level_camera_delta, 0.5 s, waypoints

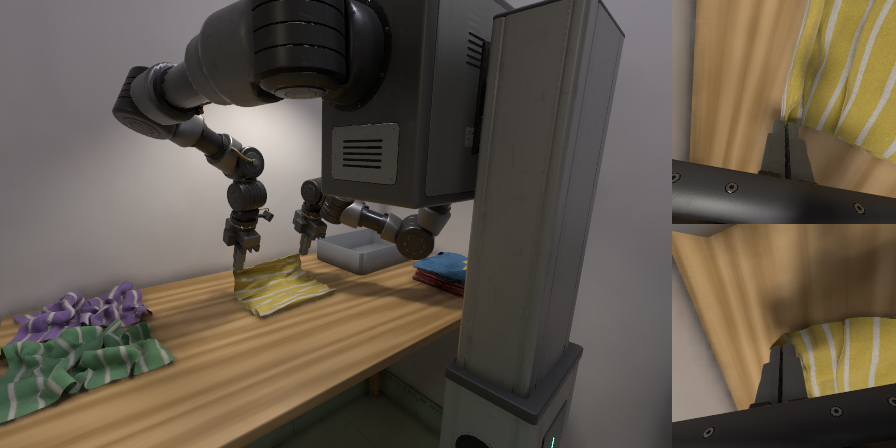R -97 302 1007, -21 95 24, 63 32 -70, 1. L -261 302 859, -21 95 24, 63 32 -70, 2. Base. Camera 391, 0 21 98, 100 -2 0

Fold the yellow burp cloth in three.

R539496456514500512499 L539497456514500513498 B500500500
